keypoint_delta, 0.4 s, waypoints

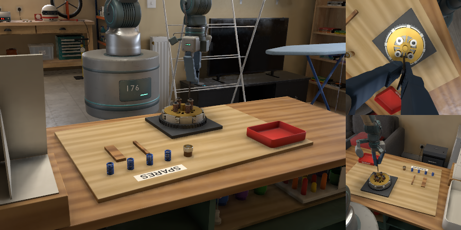R 73 255 1131, 0 100 -1, 39 1 92, 4. Base. Camera 431, 0 32 95, 100 -1 0

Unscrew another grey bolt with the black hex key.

R490500483490499516509499482 B500500500
